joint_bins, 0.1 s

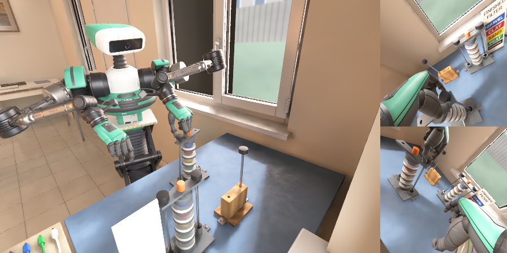R joints 75 53 -65 125 64 -70 29, 454 -74 215, 1 0 -100, 76 64 1, 49, tips 15 3 124, 15 90 125, 6 44 75, -10 40 66, -22 39 59. L joints 121 47 -107 123 69 -89 104, 471 143 253, -1 -2 -100, -88 -47 2, 14, tips 15 -26 124, 15 -67 125, 7 -44 69, -9 -40 61, -20 -39 56. Torso joints 247. Base. Camera 1095 -56 583, -85 33 -41, 38 92 -5

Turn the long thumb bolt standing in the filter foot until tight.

128 128 128 128 128 128 128 129 128 128 128 128 128 128 128 128 128 128 128 128 128 128 128 126 143 129 131 130 154 81 0 128 128 128 128 128 128 128 128 127 128 128 128 128 128 128 128 128 128 128
